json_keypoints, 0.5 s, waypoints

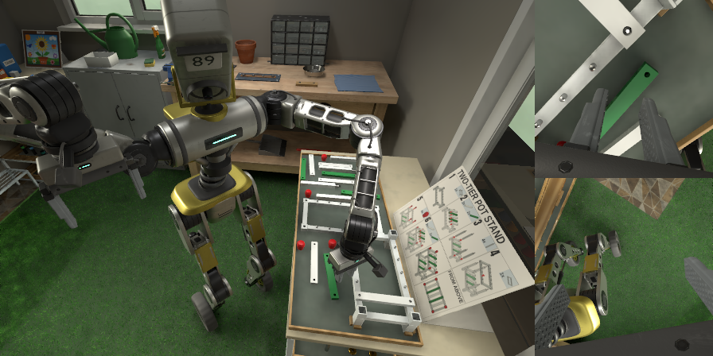R 247 -319 473, 0 0 -100, 0 -100 0, 110. L 496 139 97, 1 0 -100, -21 -98 -1, 31. Base. Camera 709 -291 844, -61 45 -66, 60 80 -1
{"right": {"points": [247.0, -318.9, 593.2, 247.1, -253.8, 473.3, 247.1, -383.8, 473.1]}, "left": {"points": [495.2, 138.8, 217.4, 490.6, 114.4, 97.3, 501.2, 164.2, 97.6]}, "base": [0.0, 0.0, 0.000]}

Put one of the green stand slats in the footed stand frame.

{"right": {"points": [247.1, -318.9, 593.8, 247.2, -253.9, 473.8, 247.2, -383.9, 473.8]}, "left": {"points": [468.1, 133.8, 180.0, 453.6, 113.7, 59.9, 483.5, 154.9, 60.2]}, "base": [-0.1, 0.0, 0.000]}
